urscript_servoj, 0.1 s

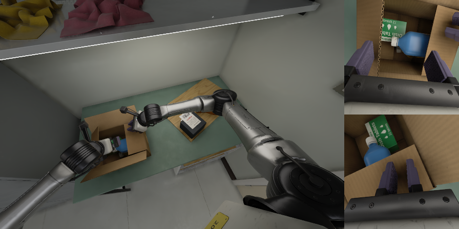R joints 62 36 -78 106 -126 44 17, 552 -39 148, 42 60 -68, 82 -57 0, 20. L joints 71 37 -81 117 -130 80 60, 518 91 195, 47 -16 -87, -34 -94 -1, 94. Torso joints 383. Base. Camera 214 -43 698, 41 -33 -85, -62 -78 0
servoj([1.0768, 0.6344, -1.3695, 1.8439, -2.1946, 0.7729, 0.2981]) # right
rq_move(200) # right
servoj([1.2451, 0.6379, -1.4067, 2.0489, -2.2702, 1.3974, 1.0525]) # left
rq_move(0) # left
set_torso([0.383])
set_base([0.000, 0.000, 0.0000])

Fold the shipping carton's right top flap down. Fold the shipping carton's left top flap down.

servoj([1.0613, 0.6192, -1.3707, 1.8279, -2.2155, 0.7633, 0.3035]) # right
rq_move(201) # right
servoj([1.1937, 0.5823, -1.4370, 2.0314, -2.3470, 1.3887, 1.0976]) # left
set_base([0.000, 0.000, 0.0002])
